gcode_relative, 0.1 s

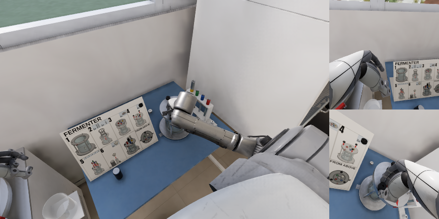R 540 -377 969, -1 -1 -100, 95 -32 0, 25, tips 15 30 134, 25 71 134, 7 71 135, -12 47 60. L 537 203 1123, 12 -56 -82, -98 -21 0, 18, tips 16 -27 122, 18 -75 123, 7 -47 80, -11 -43 71. Base. Head -34 48. Camera 119 -44 1618, 55 -37 -74, -56 -83 0

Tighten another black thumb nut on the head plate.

T1 G91 G1 X0.7 Y-0.2 Z-0.4 A-0.1 B0.2 C11.4 S30.3
T2 G91 G1 X0.4 Y-0.2 Z-0.2 A0.0 B0.0 C0.0 S17.4
